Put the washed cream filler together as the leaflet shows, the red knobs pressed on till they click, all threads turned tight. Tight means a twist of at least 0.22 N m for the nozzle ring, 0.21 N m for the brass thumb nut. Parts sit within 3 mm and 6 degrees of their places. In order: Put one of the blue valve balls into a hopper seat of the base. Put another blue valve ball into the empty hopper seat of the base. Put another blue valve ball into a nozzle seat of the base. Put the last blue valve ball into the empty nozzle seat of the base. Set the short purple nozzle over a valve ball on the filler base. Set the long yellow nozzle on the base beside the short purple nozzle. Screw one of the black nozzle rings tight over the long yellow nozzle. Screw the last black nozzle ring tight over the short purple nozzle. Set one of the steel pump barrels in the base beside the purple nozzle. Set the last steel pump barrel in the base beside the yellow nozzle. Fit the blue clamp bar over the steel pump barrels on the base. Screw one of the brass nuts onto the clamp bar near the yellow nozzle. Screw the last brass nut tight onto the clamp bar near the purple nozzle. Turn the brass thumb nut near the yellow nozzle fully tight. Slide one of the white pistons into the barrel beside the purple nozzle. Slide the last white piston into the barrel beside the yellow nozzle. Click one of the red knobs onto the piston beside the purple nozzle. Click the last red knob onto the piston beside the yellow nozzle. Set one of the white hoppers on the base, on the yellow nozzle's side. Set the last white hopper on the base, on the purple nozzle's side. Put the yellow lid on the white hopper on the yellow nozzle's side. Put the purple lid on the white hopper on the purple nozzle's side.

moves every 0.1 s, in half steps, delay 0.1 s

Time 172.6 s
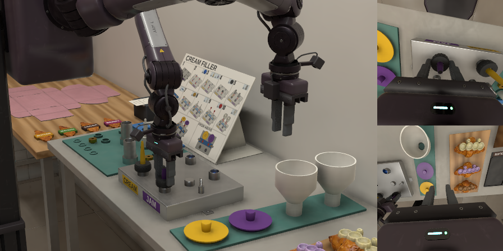C519 R552622581500600500551500414028e511527524 L483674631500600500443500582046e462552680

L496500499500500500510
hold
hold
hold
hold
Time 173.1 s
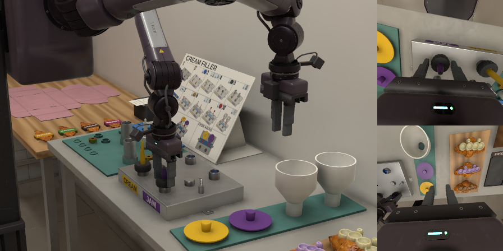C519 R552621581500600500551500414028e511527524 L482674630500600500443500582056e462553680

hold
L498498502500474500500
L498498502500430500500
L496500503500402500500
L496500501500396500500
